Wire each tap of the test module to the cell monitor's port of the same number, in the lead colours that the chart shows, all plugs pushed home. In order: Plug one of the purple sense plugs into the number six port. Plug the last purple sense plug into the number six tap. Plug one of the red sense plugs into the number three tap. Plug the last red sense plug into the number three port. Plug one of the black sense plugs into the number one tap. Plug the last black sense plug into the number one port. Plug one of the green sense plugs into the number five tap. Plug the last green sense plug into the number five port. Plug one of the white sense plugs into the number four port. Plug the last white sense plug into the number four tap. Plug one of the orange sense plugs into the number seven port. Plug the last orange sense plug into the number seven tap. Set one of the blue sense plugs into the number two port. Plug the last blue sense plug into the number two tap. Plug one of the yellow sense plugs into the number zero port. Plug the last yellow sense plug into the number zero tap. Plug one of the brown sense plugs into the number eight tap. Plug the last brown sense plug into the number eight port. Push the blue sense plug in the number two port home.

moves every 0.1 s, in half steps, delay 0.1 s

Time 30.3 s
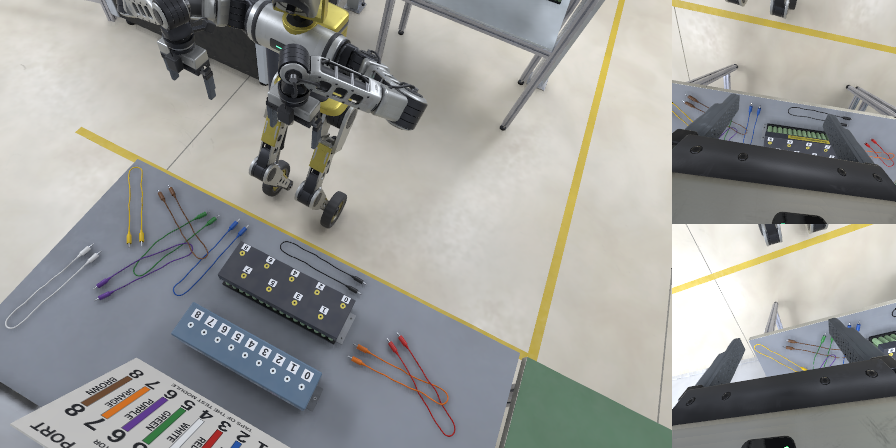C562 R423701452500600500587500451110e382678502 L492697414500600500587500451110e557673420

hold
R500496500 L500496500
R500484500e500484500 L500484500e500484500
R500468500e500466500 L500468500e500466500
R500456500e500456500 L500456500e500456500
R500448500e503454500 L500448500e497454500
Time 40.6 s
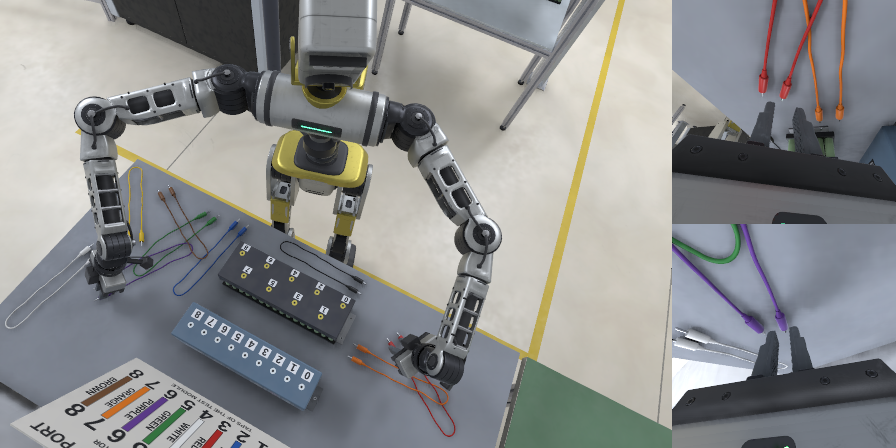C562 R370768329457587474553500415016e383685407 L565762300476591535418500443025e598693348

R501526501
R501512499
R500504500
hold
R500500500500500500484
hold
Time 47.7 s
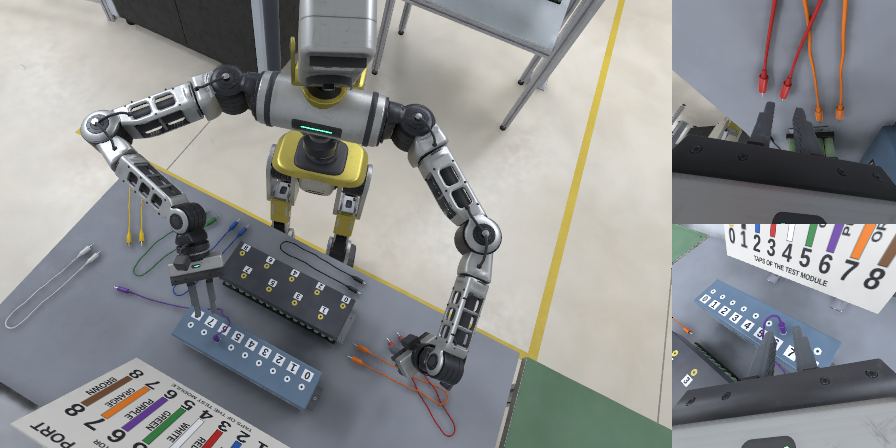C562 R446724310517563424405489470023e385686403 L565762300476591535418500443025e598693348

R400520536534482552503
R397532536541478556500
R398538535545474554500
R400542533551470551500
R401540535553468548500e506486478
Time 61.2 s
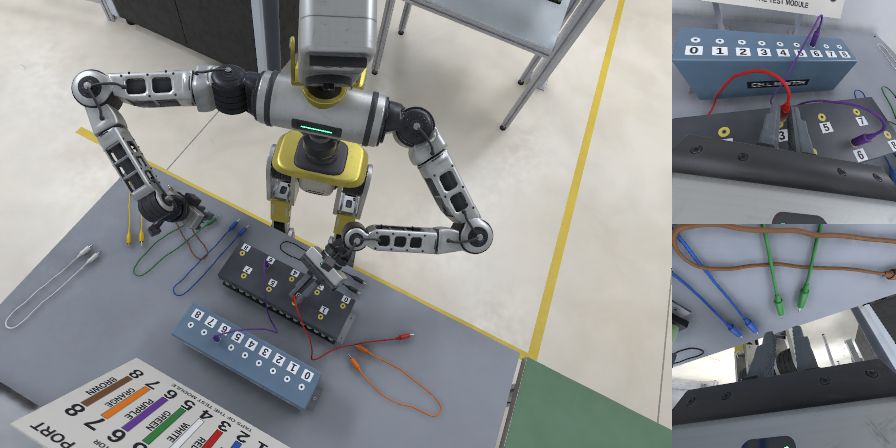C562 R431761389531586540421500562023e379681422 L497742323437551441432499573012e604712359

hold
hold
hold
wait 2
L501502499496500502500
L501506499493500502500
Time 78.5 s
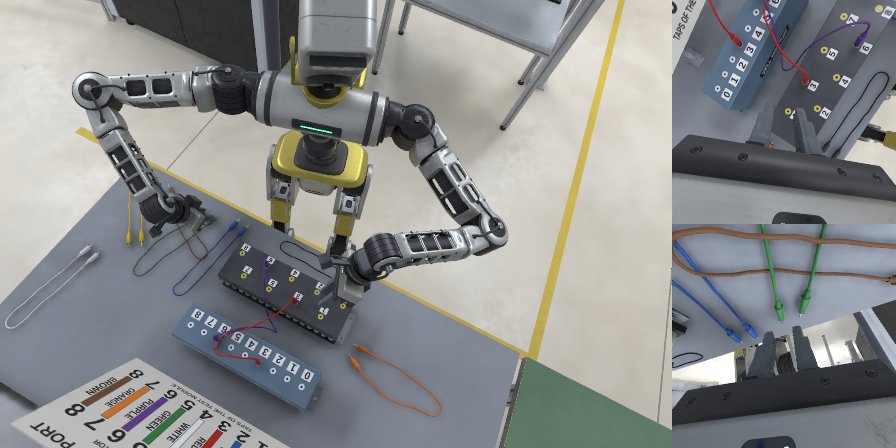C562 R431761389531587539421500561023e379681421 L516722320458588479515529594026e605695352

L573560577497510444500
L569572573506512443500
L563584565513514444500
L554592557517516448500e471524487
L539594543515514460500
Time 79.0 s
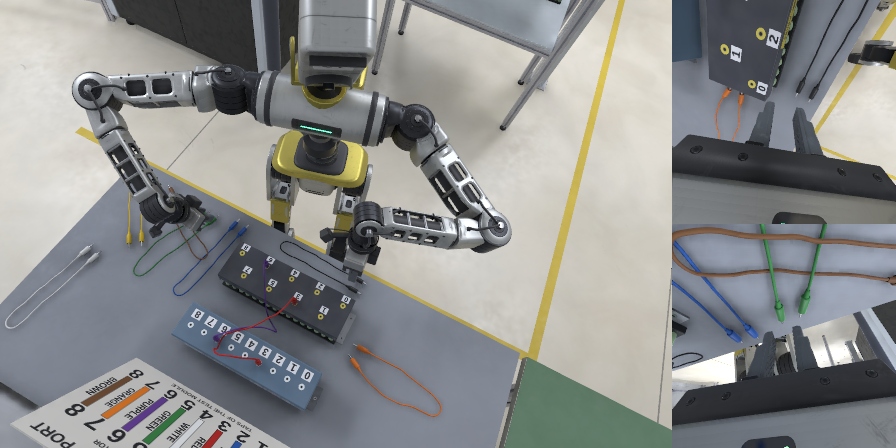C562 R431761389531587539421500561023e379681421 L537742342509598481540514591026e603697352

L525592528511508473500
L513576515506504487500
L504552504
L500526500
hold
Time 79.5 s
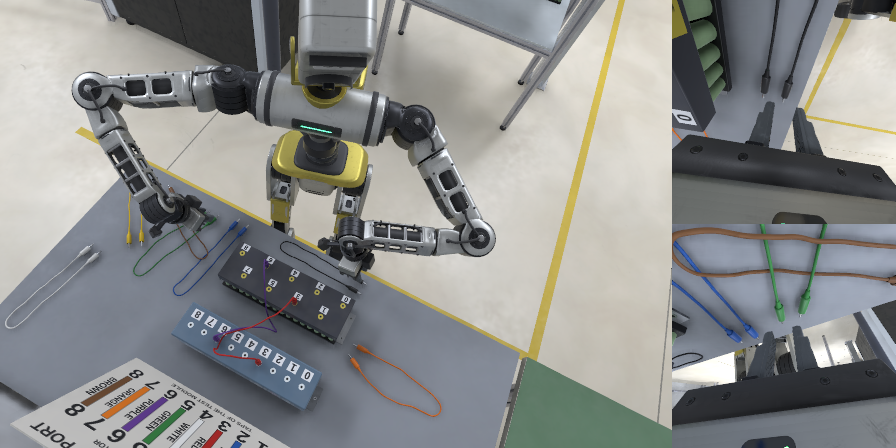C562 R431762389531587539421500561023e379681421 L542762347525596487546500589026e601705353

hold
hold
L500522503500500500493
L500544503500502500500
L499548501
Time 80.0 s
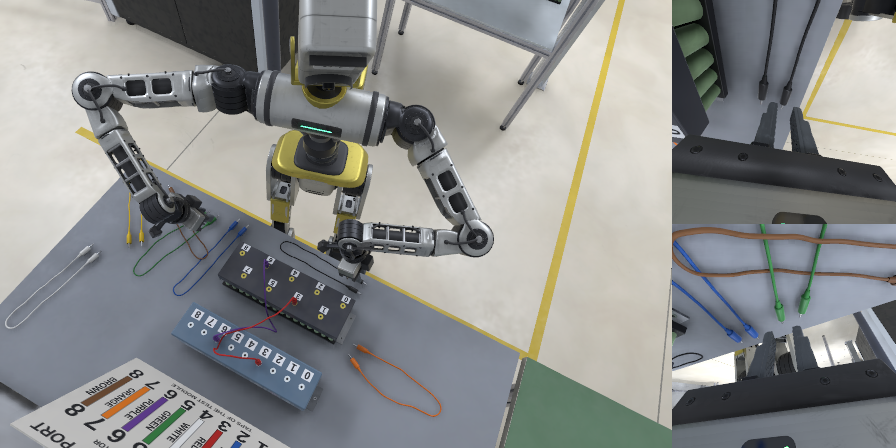C562 R431762389531587539421500561023e379681421 L542767347525596487547500588019e601707354

L499540501
L500526500e497504500
L500512500
hold
L500502500
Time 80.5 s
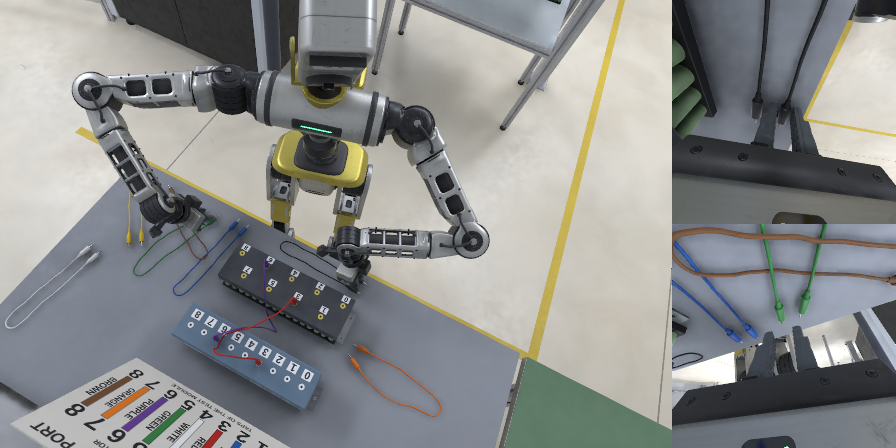C562 R431762389531587539421500561023e379681421 L542773347524596487547500588019e600709354

L500502500500500500481
hold
hold
hold
hold
hold
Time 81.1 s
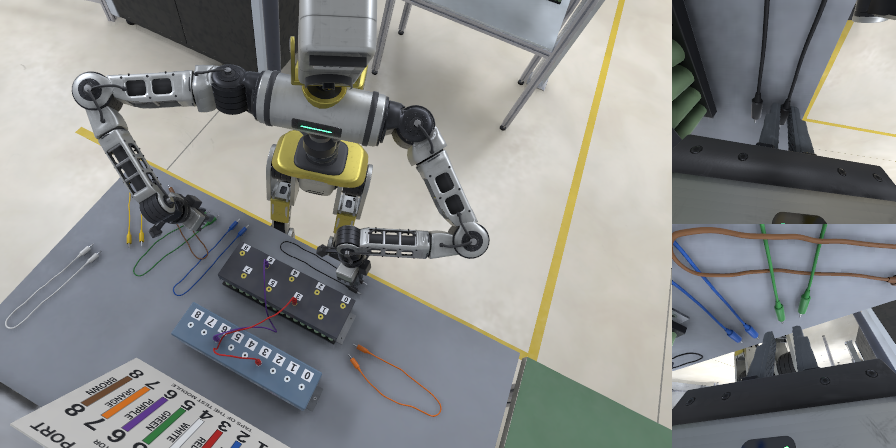C562 R431762389531587539421500561023e379681421 L542773348524596487547500588012e600709354

L500472497
L497440494500500503500
L491410489501498511500
L484390482500494521500
L476386473499490537500e540446509
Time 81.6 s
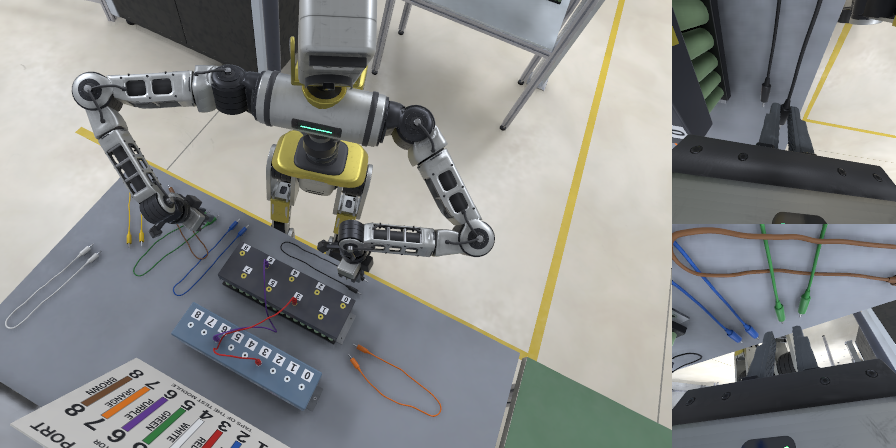C562 R431762389531587539421500561023e379681421 L540758346518597487546503589012e603702353

L467390465501486550500e551450522
L461398459504484561500e553462534
L457406455506482568500e552476541
L454420450509482573500e548488546
L451436447514484577500
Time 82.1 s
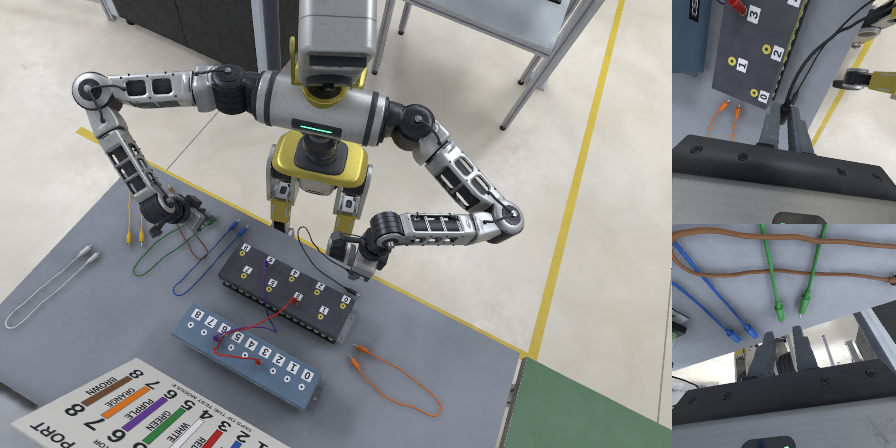C562 R431762389531587539421500561023e379681421 L530729335467594489526520595012e617693362

L451456444520484580500
L451478444524486581500
L453510444525490579500
L460540445525492574500
L472572456520492553500
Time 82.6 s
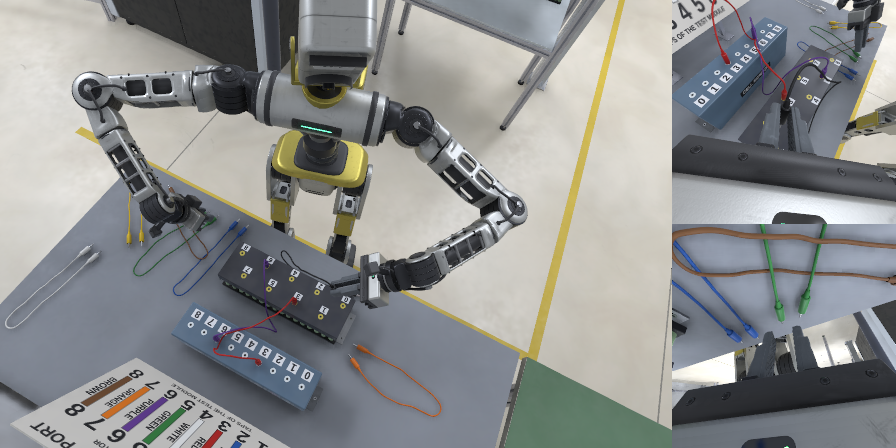C562 R431761389531587539421500561023e379681421 L517723320413549498502508600012e618706369

L482590470511496529500
L488580486505498513500
L494556495502500504500
L499530499
hold
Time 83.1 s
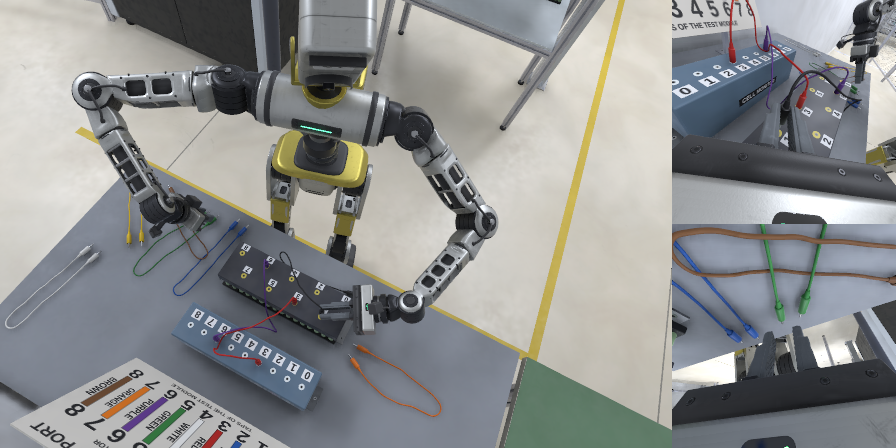C562 R431762389531587539421500561023e379681421 L513741314404529499499500600012e611718371

hold
hold
L501504501501500501500
L501506501502500504500
L499508501
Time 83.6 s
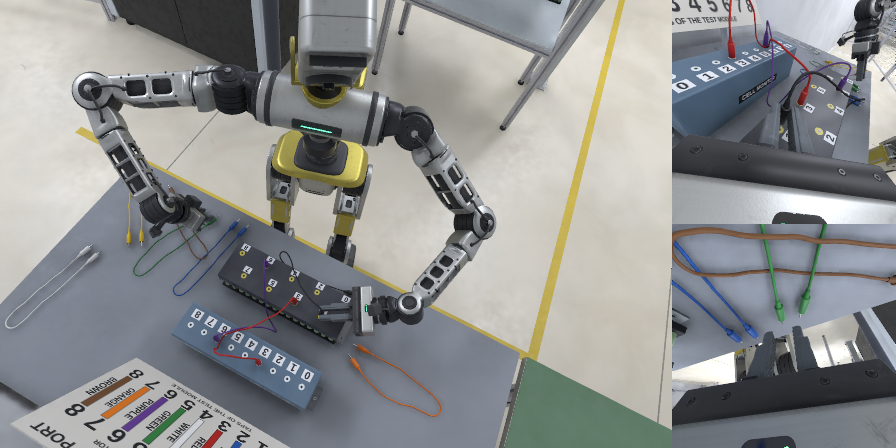C562 R431762389531587539421500561023e379681421 L514742315404529499499500600012e611720371

L500510500
L500510500
L500512500
hold
hold
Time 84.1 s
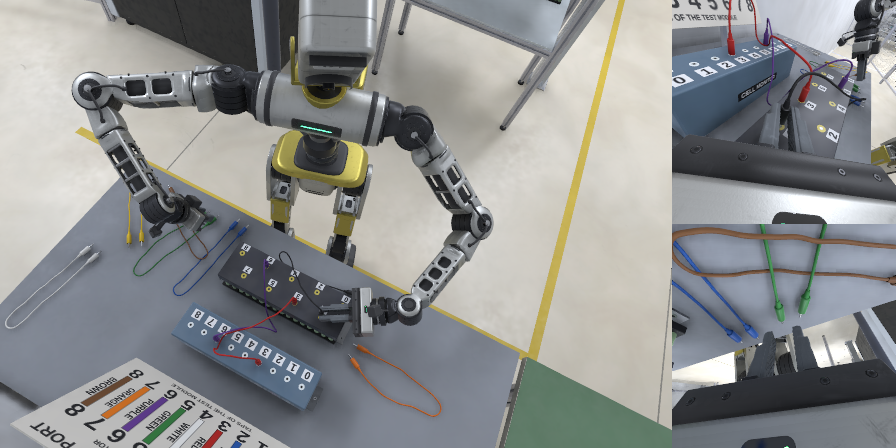C562 R431761389531587539421500561023e379681421 L513744315404527499499500600012e610721372

hold
hold
L500510500
L500518500
L500520500
L500522500
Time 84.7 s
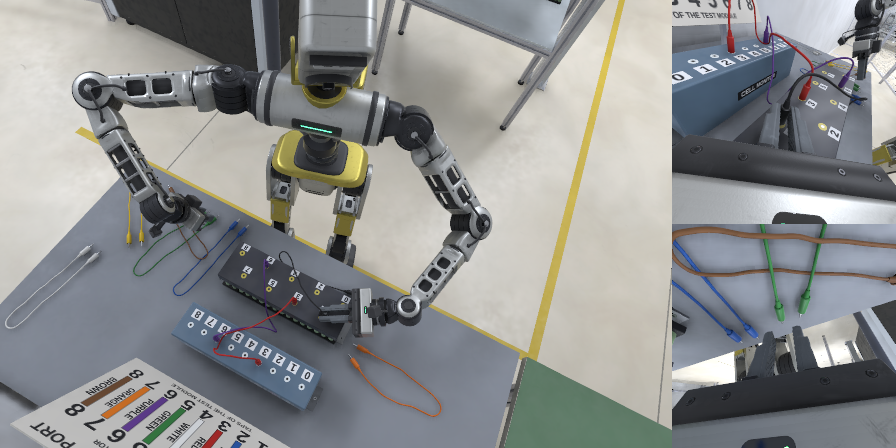C562 R431761389531587539421500561023e379681421 L513746315404527499499500600012e609722372

L500524500
hold
hold
hold
L500508500
L500500500
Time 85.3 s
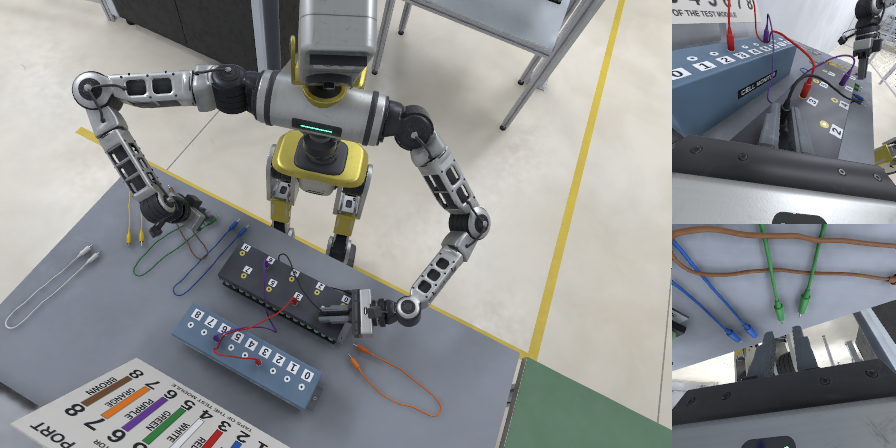C562 R431762389531587539421500561023e379681421 L513747315403526499499500600012e609722372

L500498500
hold
hold
L500498500500500500515
L504498501500500500511
L524488500
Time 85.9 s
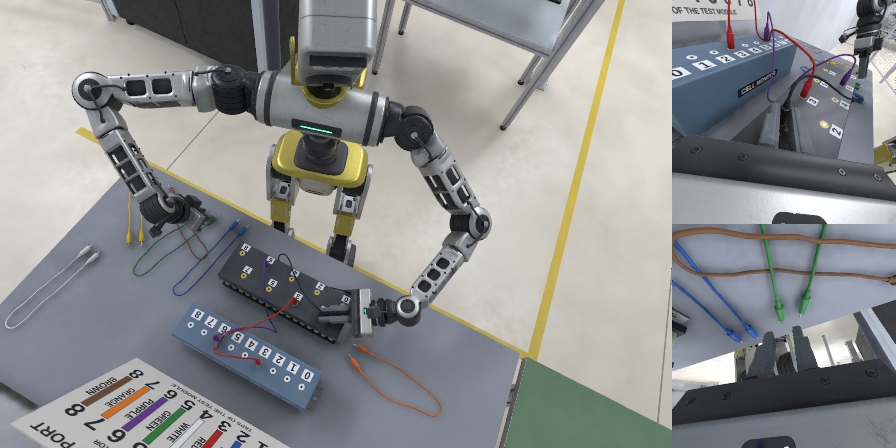C562 R431762389531587539421500561023e379681421 L513747314404528499499499600012e610722372

L548472500
L567438501497500492500
L567418504493498481500
L544410502490500464500
L530412508485500451497
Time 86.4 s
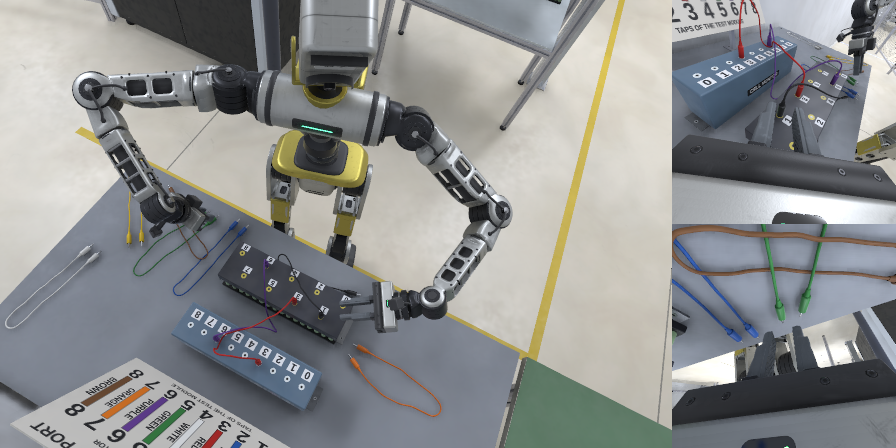C562 R431761389531587539421500561023e379681421 L527730315409542497499505600023e621707374

L525430526485500448500
L524456546488500448500
L519496560487502445500
L515534564487504443500
L516568557487504440500
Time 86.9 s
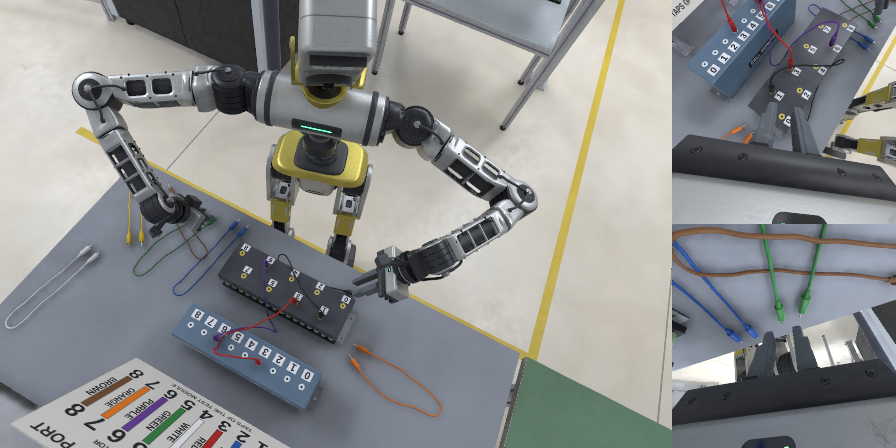C562 R431762389531587539421500561023e379681421 L533723328443581489506518598020e624693372

L515588546487506437500
L516600536491508438500e452526449
L516602528493506442500
L512600522496506453500
L508592518497504468500
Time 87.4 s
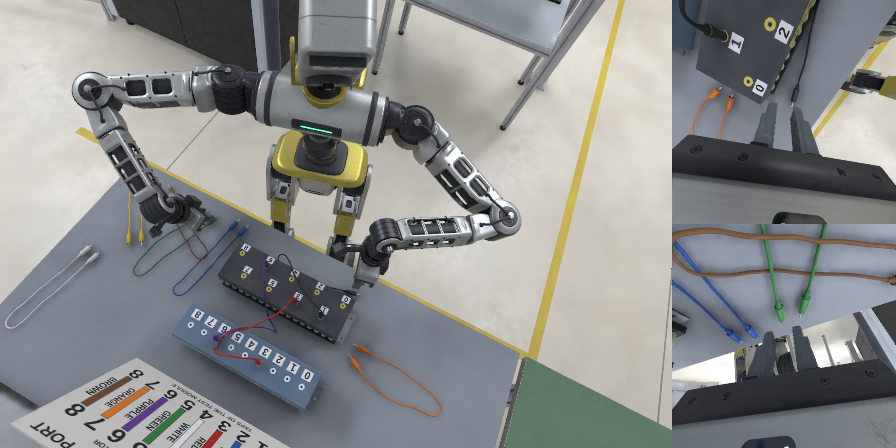C562 R431762389531587539421500561023e379681421 L537750338492598483523519596020e612701361

L505572510499502483500
L502550504
L501526501
hold
hold
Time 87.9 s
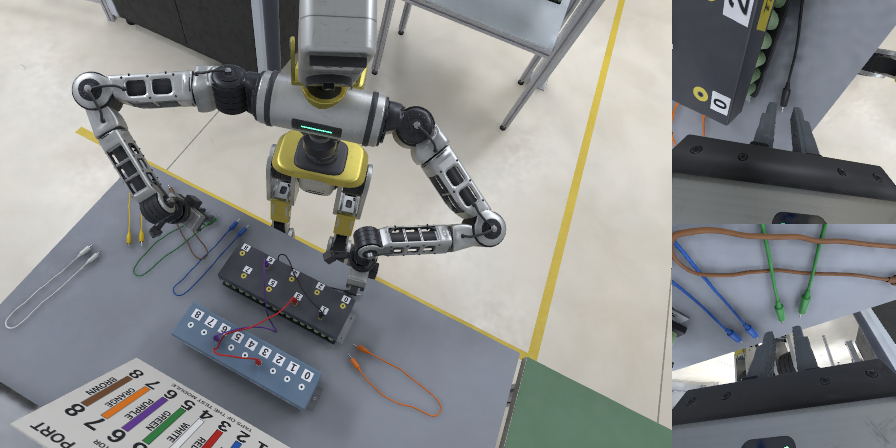C562 R431761389531587539421500561023e379681421 L538762339499598483525517595020e610707361

hold
L497522497500496500500
L496544496500492500500
L497548494500492500500e492514500
L497540494
L498524496500498500500
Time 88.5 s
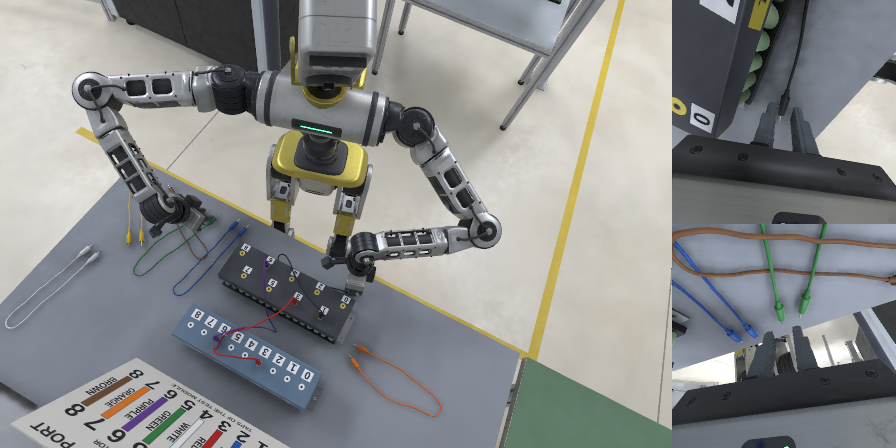C562 R431762389531587539421500561023e379681421 L537769338500598483521517596020e608710361

L500512500500498500480
L500504500
hold
hold
L500502503
L504502517
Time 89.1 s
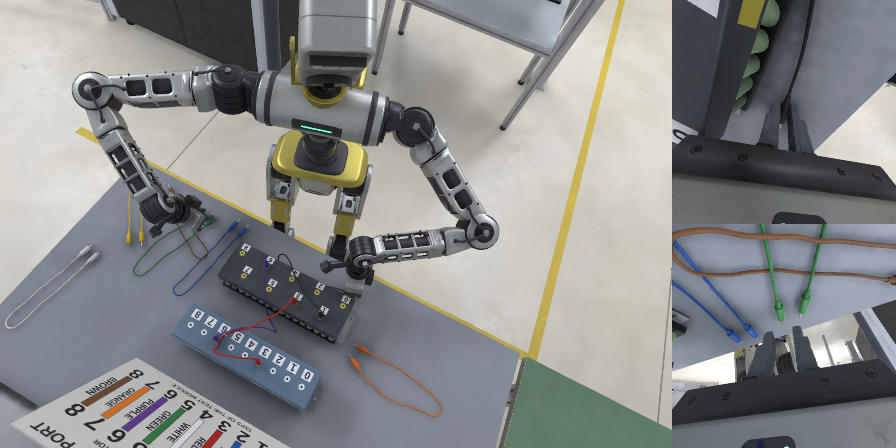C562 R431762389531587539421500561023e379681421 L537773338500598482520517597012e607711361

L507502536
L509502543
L509502538500500500515
L505502521500500500507
hold
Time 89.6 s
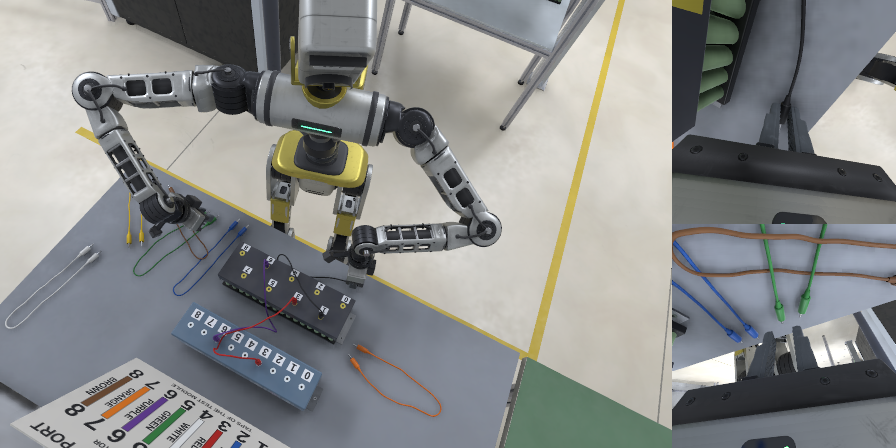C562 R431762389531587539421500561023e379681421 L539773346500598481520519596025e610712364

hold
L500500500503500497500
L499500501509498484500
L497502500513498471500
L496502499515498465500
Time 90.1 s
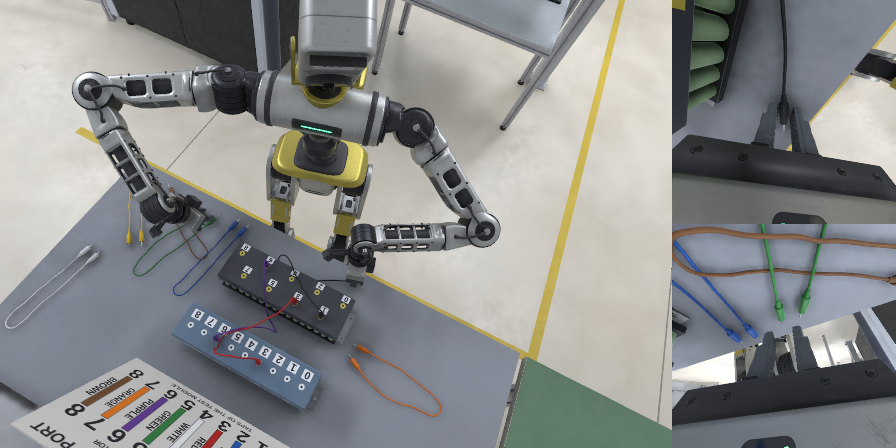C562 R431761389530587539421500561023e379681421 L539773347505599485520514597019e608713362

L497500500515498468481
L497500500509498481500
L499500501
hold
hold
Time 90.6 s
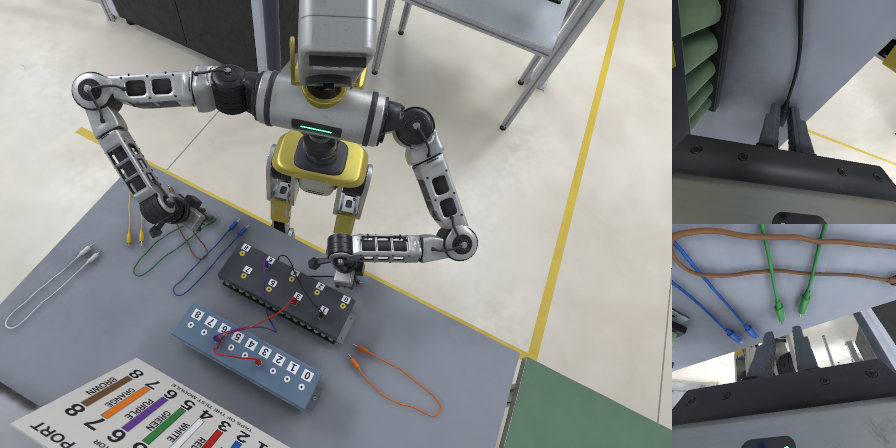C562 R431762389531587539421500561023e379681421 L538773347527596495520500598012e595716355

L500500500500500500500
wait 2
L499472499e501484490
L498438496e499472483
L495408490e496462478
L494390486500500500500e495434466
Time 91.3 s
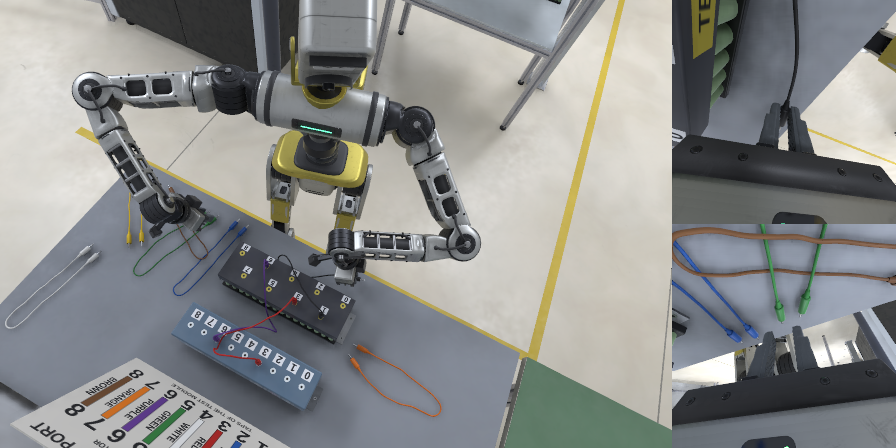C562 R431762389531587539421500561023e379681421 L538764346527596494520500598012e596712353

L489382479498498509500e504400463
L483380474495496517500e514382472
L479380470494494522500e518382486
L477382466493494526500e521404500
L475384462493494529500e522438509
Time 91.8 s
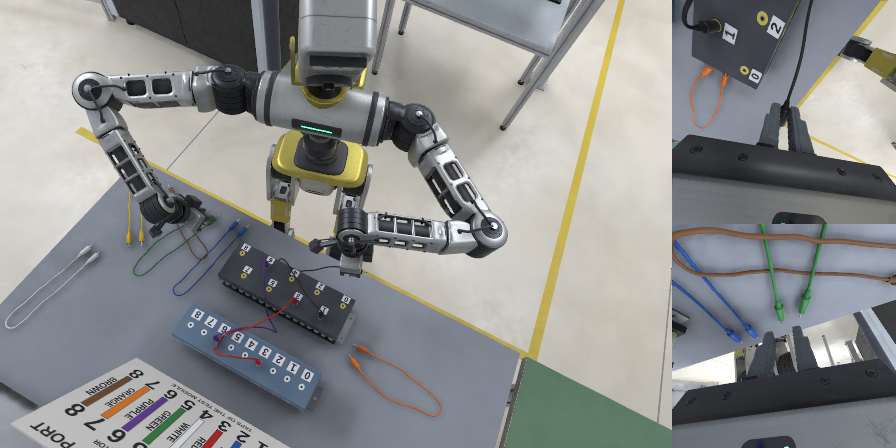C562 R431762389531587539421500561023e379681421 L534730339514599491516507598012e597686346

L472386456493492531500e516458509
L468388452492492536500e513462509
L466390448492492539500
L465392444494490543500
L460394440494490546500
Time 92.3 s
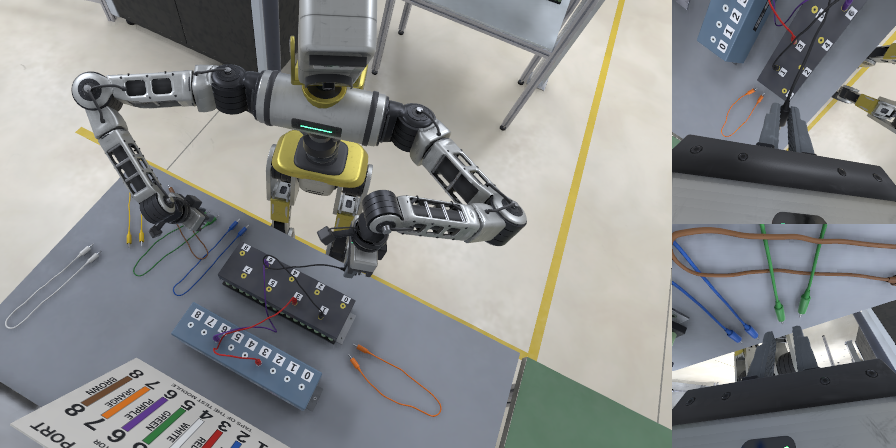C562 R431762389531587539421500561023e379681421 L524696325477596483503518598012e601672349

L457400434494490548500
L454406429494490554500
L448418420496490561500
L445434415498490565500
L443464411501492568500
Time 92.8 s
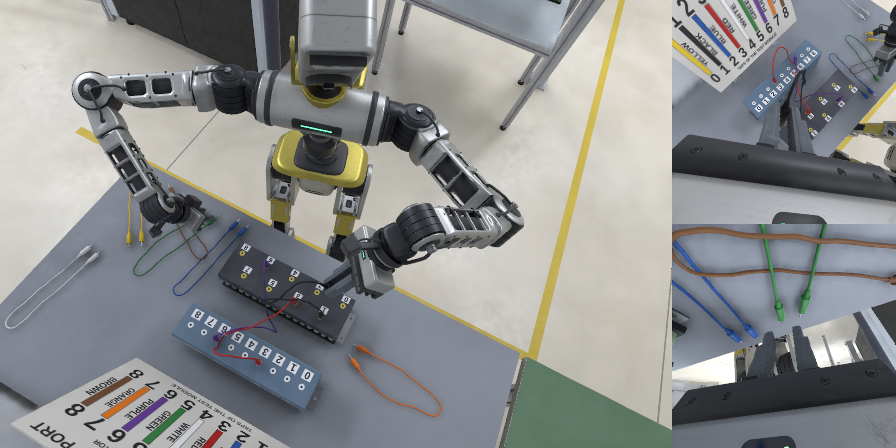C562 R431761389531587539421500561023e379681421 L510671304433570476484517597012e598674347

L445496409503494568500
L452538416503494562500
L460574428503496554500e483598504
L469598445502498540500e478598510
L478612459503500527500e471596514
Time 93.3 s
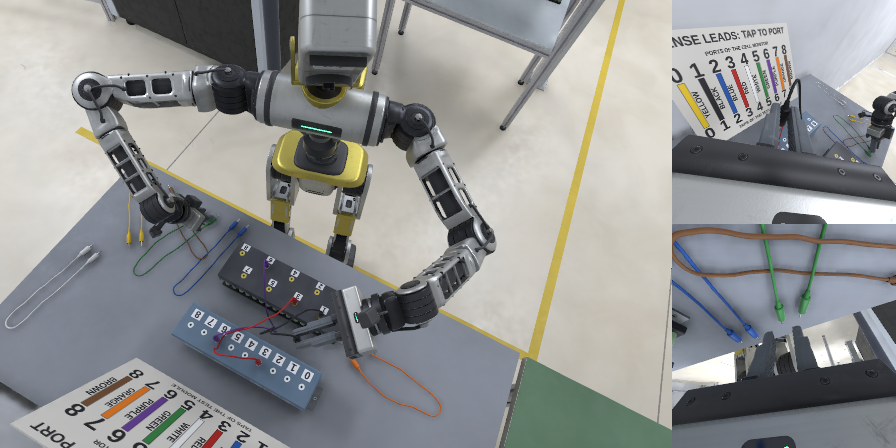C562 R431761389531587539421500561023e379681421 L499680284408530475475503597012e594692346

L483620471501500514500e471584517
L488624478e474566517
L491626483e475556518
L492624488e474552520
L495616493e473548518
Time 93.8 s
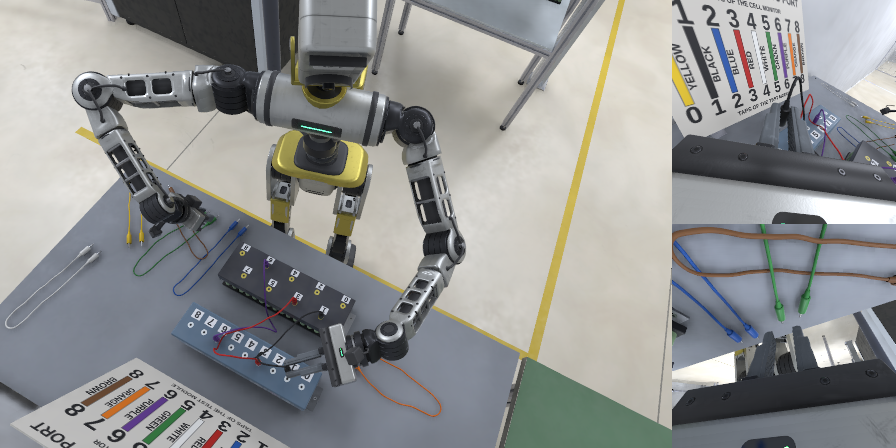C562 R431761389531587539421500561023e379681421 L495714277406522475475500597012e587714350

L498606496e474540517
L499582499
L499556499
L500530500
hold
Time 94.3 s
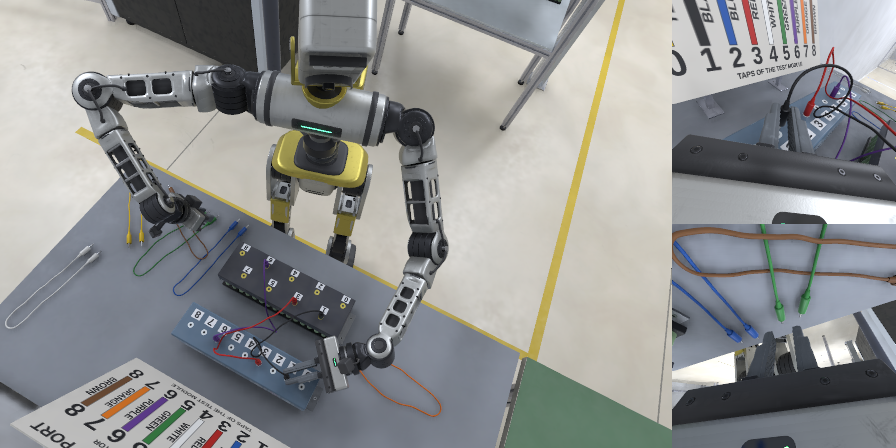C562 R431762389531587539421500561023e379681421 L495736276406522475475500597012e580723354

hold
hold
hold
L500502500500500503500
L500506500502500504500
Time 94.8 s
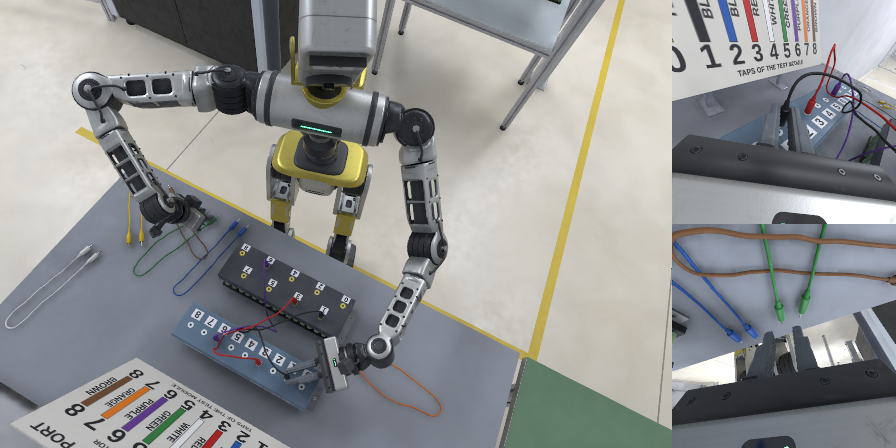C562 R431762389531587539421500561023e379681421 L495737276406522475475500597012e580724354

L499510501502500504500
L500510500
L500510500
L500510500
hold
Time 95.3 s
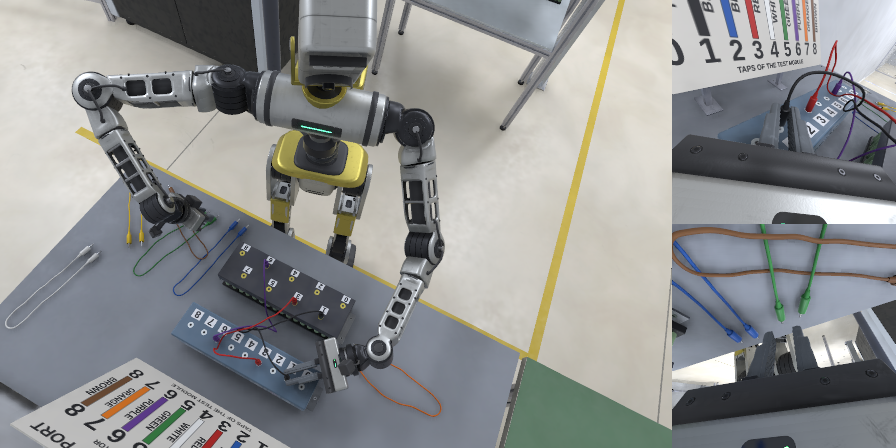C562 R431761389531587539421500561023e379681421 L495739276405519475474499597012e578725355

L500506500
L500506500
hold
L500506500
L500514500
L500520500501500496500
L500520500
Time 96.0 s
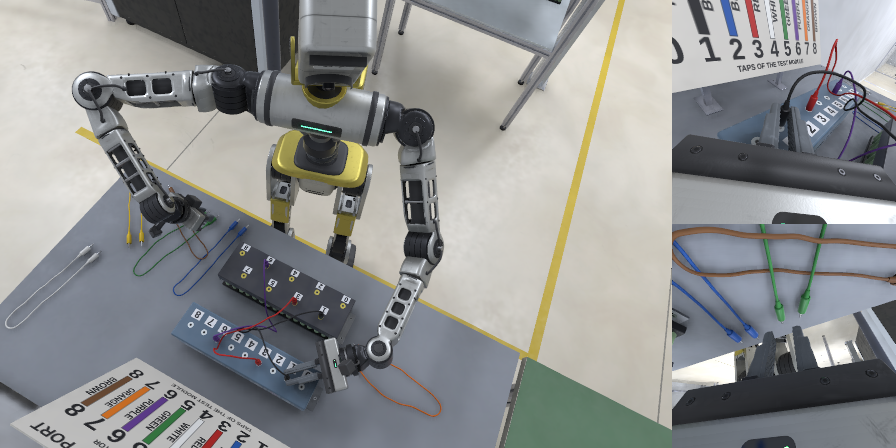C562 R431762389531587539421500561023e379681421 L495740276405519475475499597012e577726355

L500524500
L500524500
L500524500
hold
hold
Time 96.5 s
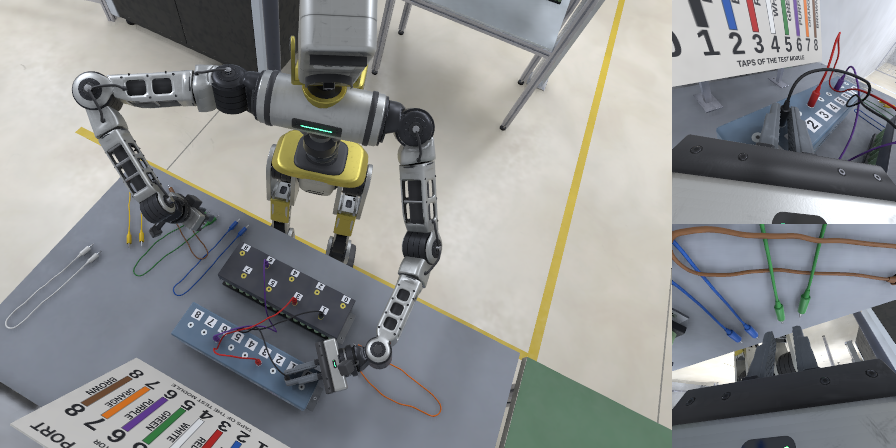C562 R431761389531587539421500561023e379681421 L495742276405519475475500597012e577726355

L500508500
L500500500
L500498500
hold
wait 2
R501524501500506500500
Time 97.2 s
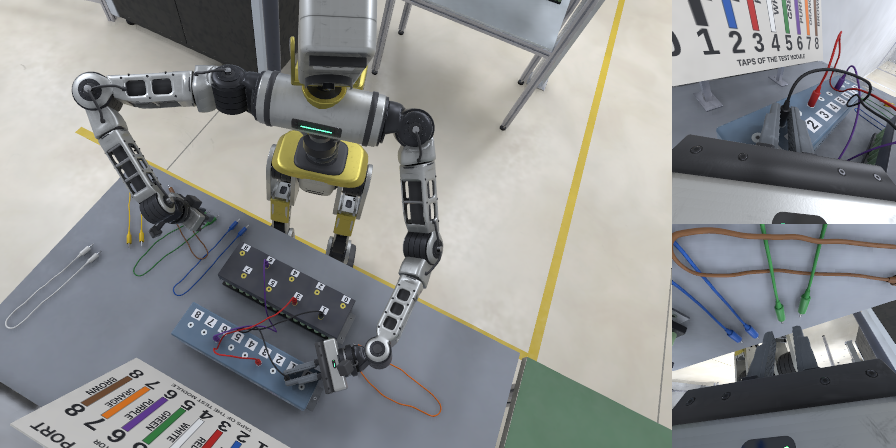C562 R431761389531587539421500561023e379681421 L495742276405521475475499597012e577726355

R501546501500512500500
R501548501500512500500
R503538500500508500500
R501526499
R500512500
